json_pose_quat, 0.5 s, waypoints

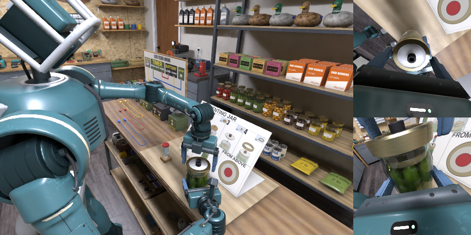R 463 -30 99, 13 98 -16, 99 -13 0, 91. L 464 -36 188, 1 1 -100, 77 -64 0, 103. Camera 214 -573 663, 26 86 -44, 96 -29 1
{"right": {"position": [0.463, -0.030, 0.099], "rotation": [0.426, -0.572, -0.505, -0.486], "gripper": 0.091}, "left": {"position": [0.464, -0.036, 0.188], "rotation": [0.002, -0.905, -0.425, -0.005], "gripper": 0.103}}

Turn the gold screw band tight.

{"right": {"rotation": [0.427, -0.572, -0.507, -0.484], "gripper": 0.081}, "left": {"position": [0.464, -0.035, 0.187], "rotation": [0.003, -0.710, -0.704, -0.005]}}
